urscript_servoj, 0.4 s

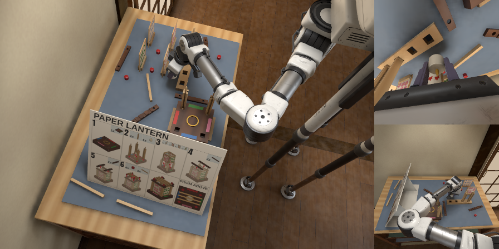R joints -73 85 97 123 -74 -74 -31, 687 57 877, 25 -10 -96, 35 94 0, 36. Torso joints 674. Base. Camera 575 753 1852, 1 -44 -90, -97 -21 10
servoj([-1.2802, 1.4764, 1.6955, 2.1500, -1.2886, -1.2852, -0.5471])
rq_move(171)
set_torso([0.674])
set_base([0.000, 0.000, 0.0000])

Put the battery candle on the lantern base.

servoj([-1.3912, 1.5782, 1.4899, 2.1756, -1.5674, -1.3770, -0.2136])
rq_move(255)
